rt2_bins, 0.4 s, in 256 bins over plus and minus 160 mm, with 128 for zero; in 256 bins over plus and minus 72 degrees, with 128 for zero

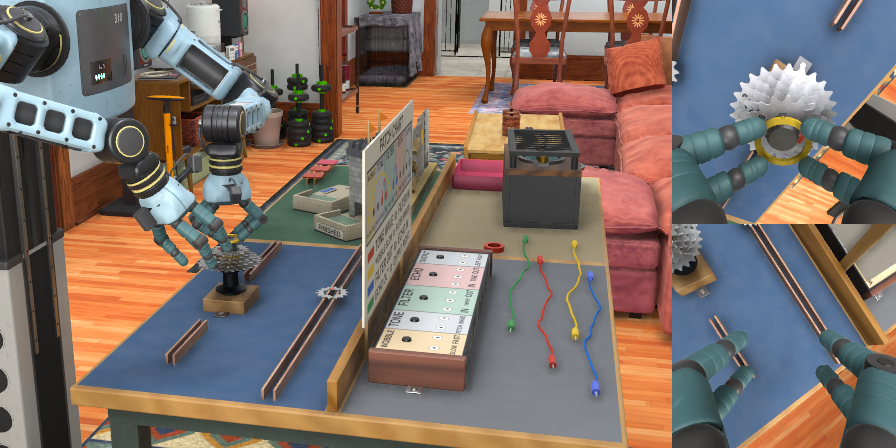R 374 -242 1009, 41 34 -85, 83 -54 18, 61, tips 19 -39 131, 19 39 131, -19 39 131, -19 -38 131. L 328 7 941, 0 1 -100, -86 -50 0, 24, tips 19 19 109, 19 -21 109, -19 -21 110, -19 20 109. Base. Camera 899 -1581 1482, -22 93 -29, 97 23 -1

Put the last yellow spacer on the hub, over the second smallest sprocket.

0 128 128 128 128 128 128 116 128 128 128 128 128 128 128 128 128 128 128 128 127 129 115 128 128 128 235 128 128 128 128 128 128 128 128 128 128 128 128 128 128 128
